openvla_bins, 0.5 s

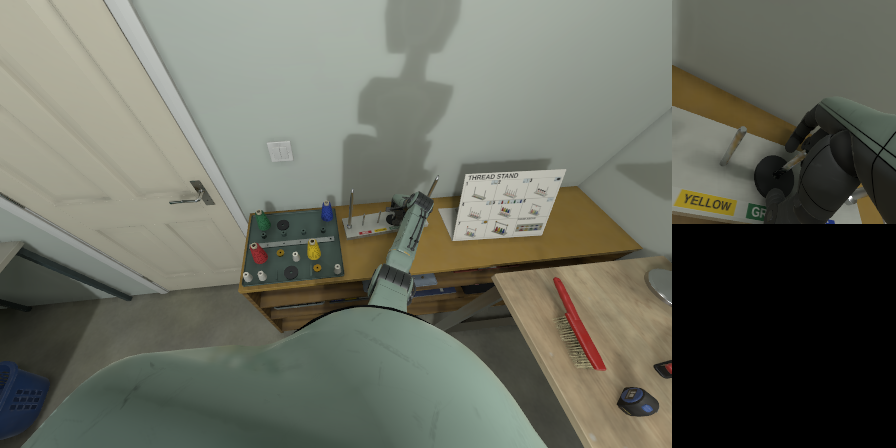R 265 -36 1037, -7 58 81, 6 -81 59, 35, tips 19 19 138, 20 93 140, 8 53 78, -14 51 69. Base. Head 24 54. Camera 865, 0 -59 -81

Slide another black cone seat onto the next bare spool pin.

116 99 71 127 130 130 85 128 127 128 127 129 127 128 127 134 129 127 134 128 128 128 128 128
